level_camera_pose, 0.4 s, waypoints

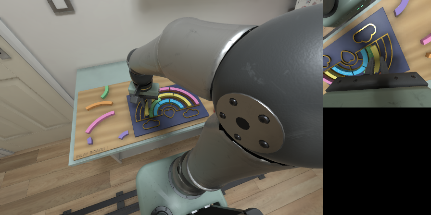R -66 466 339, 0 100 0, -99 0 13, 15. Base. Head -17 55. Camera 1333, 0 82 57, 100 0 0
R483617335500600500401500513015 B500500500 E500500

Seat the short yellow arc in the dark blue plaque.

R483620334500600500401500513000 E499500
